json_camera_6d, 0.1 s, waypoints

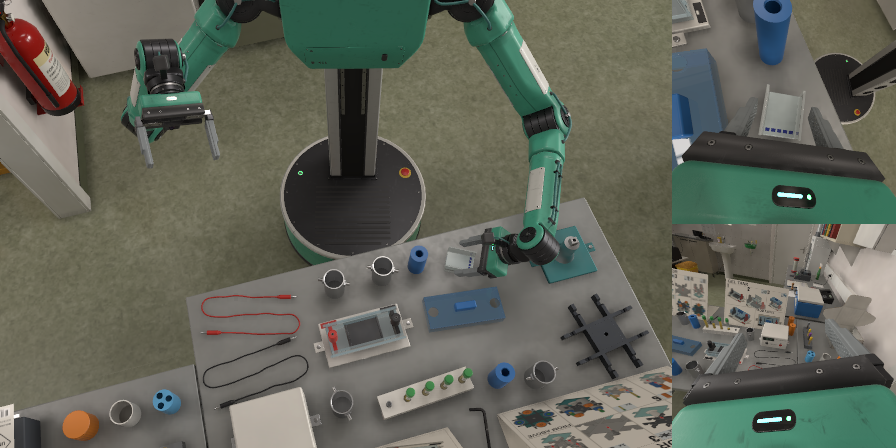R -282 -125 1054, 28 93 -22, -89 17 -41, 110. L 315 84 1418, -62 19 76, 24 -88 42, 71. Camera 1361, -2 -44 -90
{"right": {"position": [-0.282, -0.125, 1.054], "rotation": [0.349, -0.317, -0.882, -0.893, 0.172, -0.415], "gripper": 0.110}, "left": {"position": [0.315, 0.084, 1.418], "rotation": [-0.743, -0.444, -0.501, 0.243, -0.877, 0.415], "gripper": 0.071}}

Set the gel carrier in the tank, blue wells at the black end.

{"right": {"position": [-0.282, -0.124, 1.054], "rotation": [0.349, -0.318, -0.882, -0.893, 0.171, -0.415], "gripper": 0.110}, "left": {"position": [0.315, 0.084, 1.419], "rotation": [-0.740, -0.444, -0.504, 0.243, -0.877, 0.415], "gripper": 0.068}}
